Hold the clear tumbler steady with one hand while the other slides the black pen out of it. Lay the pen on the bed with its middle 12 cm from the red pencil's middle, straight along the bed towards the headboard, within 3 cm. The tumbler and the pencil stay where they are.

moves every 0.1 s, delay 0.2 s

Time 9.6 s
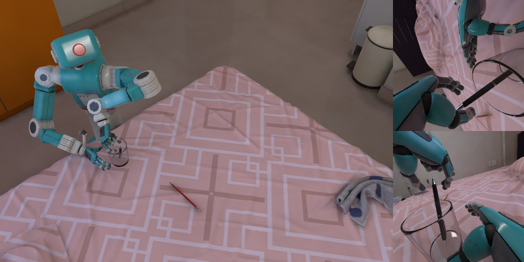C548 R414780469587535536538499408064t510475570i514587570m502588571r492588568l480583555e337781506 L426763465569571486538481590030t510489582i516449582m504449583r493474544l486474540e457715500

R501499502
hold
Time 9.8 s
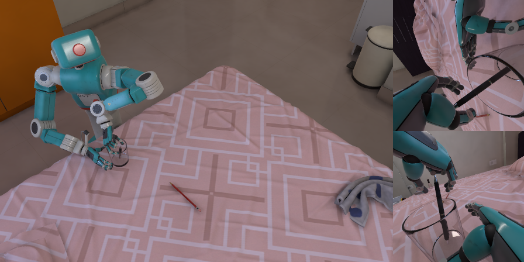C548 R416781469587535536538500408064t510475570i514587570m502588571r492588568l480583555e338781506 L428765464569571486538481590031t510489582i516449582m504449583r493473544l486474540e458716500

hold
R501500502t500502502i500497502m500496503r500496503l501498502 Lt500495500i500505500m500505500
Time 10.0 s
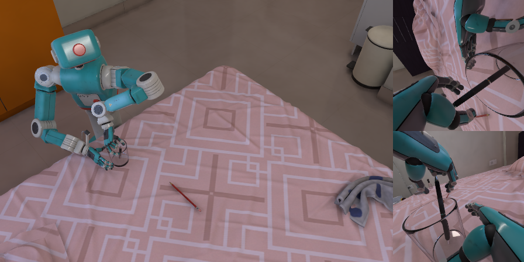C548 R416781469587535536538500408064t510475570i514587570m502588571r492588568l480583555e338781506 L429765464569571486538481590031t510489582i516449583m504449583r493473544l486474540e459717501

R502500502t500503502i500498501m500499500
R504501503t500506504i500497502m500498501 Lt500495500i500505500m500505500
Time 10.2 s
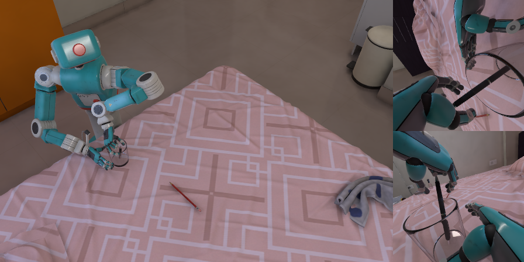C548 R417781469587535536538499408064t510475570i514587570m502588571r492588568l480583555e338781506 L428765464569571486538481590031t510489582i516449583m504449583r493473544l486474540e459717501

R505502503t500501501i500500501r500499501 Lt500496500i500505500m500505500
R507502504t500502502i500498501m500498501 Lt500496500i500504500m500505500
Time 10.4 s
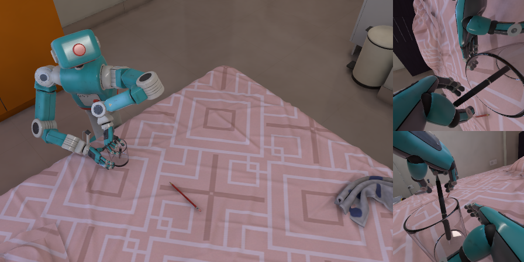C548 R418781470587535536538499408064t510478572i514585572m502586572r492585571l481580559e339781506 L428765464569571486538481590022t510485582i516453583m504453583r493473544l486474540e459717501

R507502504t500498500i500499501m500498502 Lt500496500i500505500m500505500
R506502504t500501501i500498502m500499501 Lt500496500i500505500m500505500
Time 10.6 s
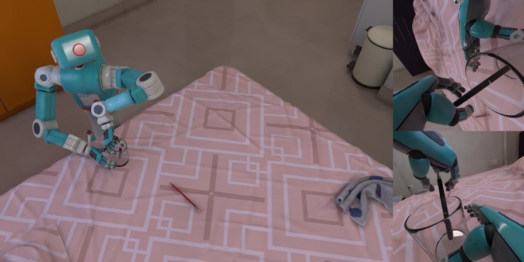C548 R419782470587535536538499408064t510479573i514585572m503586572r492584571l481579559e340782506 L428765464569571486538481590018t510484582i516456583m504455583r493473544l486474540e459717501

R505502503t500505503i500496502m500499501 Lt500496500i500505500m500505500
R503501503t500499499i500500499 Lt500495500i500505500m500505500
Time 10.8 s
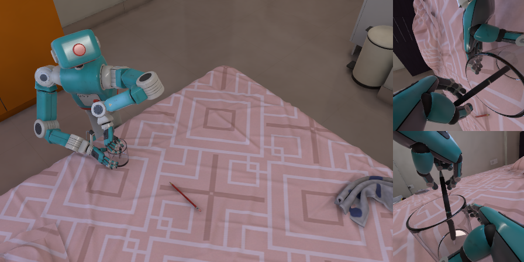C548 R420782471587535536538499408064t510479573i514584573m503585573r492584571l481580559e341782507 L428765464569571486538481590013t510481582i516458583m504459583r493473544l486474540e459717501

R502500502 Lt500495500i500505500m500505500
Lt499500500i500505500m500501500
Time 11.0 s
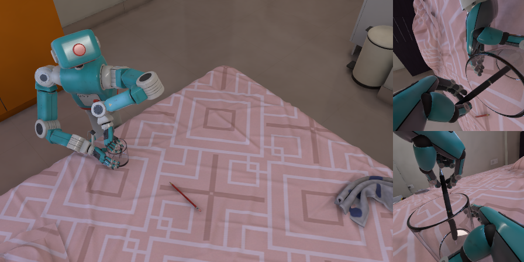C548 R421783471587535536538499408064t510481575i514581575m503584573r492584571l481580558e342782507 L428765464569571486538481590008t510479582i516461583m504461583r493473544l486474540e459717501

Ri500501500 Lt500495498i499502499m500502498
Lt501489496i498503498m499505497r500500499l500500498
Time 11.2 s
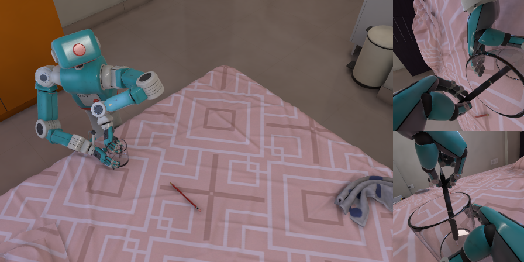C548 R422783471587535536538500408064t510479573i514583573m503584574r492584571l481580558e342782507 L428765464569571486538481590006t510479583i516463583m504463584r493473544l486474540e459717500

Lt501487495r500500498
Rt500502502i500495504m500495504r500494504l501494505 Lt501489497l501500498
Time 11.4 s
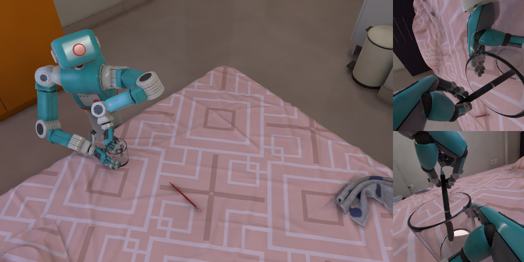C548 R422783471587535536538500408064t510478573i514584573m503584574r492584571l481580558e343782507 L428765464569571486538481590006t510479582i516464583m504463583r493473544l486474540e459717500

Rt500510507i500489508m500489508r500488508l501489509 Li499505498r500500498l501500498
Rt500511508i500488508m500488508r500488508l501489508 L499499501t501491497m500506497r500500498
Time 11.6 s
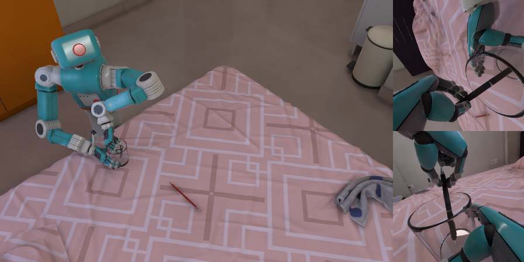C548 R422783471587535536538499408064t510478573i514584573m503584574r492584572l481580558e343782507 L428765464569571486538481590005t510477582i515463583m504462583r493473542l486474538e459717500

Rt500510505i500486506m500487505r500488505l500492505 Ll500500498
Rt500501501i500495502m500494502r500494502
